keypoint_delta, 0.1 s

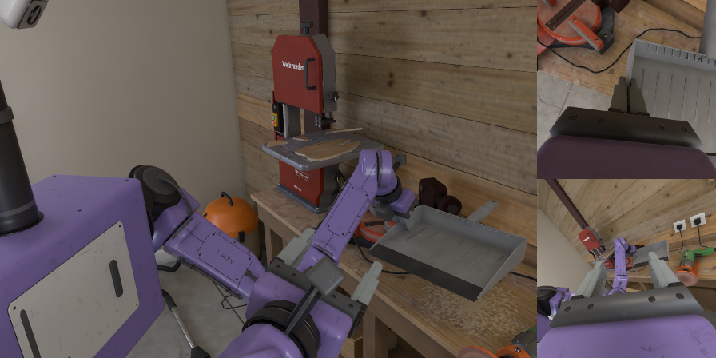R 59 276 440, 49 -3 87, 83 32 -45, 73. L 290 509 951, 44 82 36, 65 -2 -76, 7. Camera 714, -3 37 93, 100 7 0

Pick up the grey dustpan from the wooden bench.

R515532531518482491497511499 L480487468494500507501501495
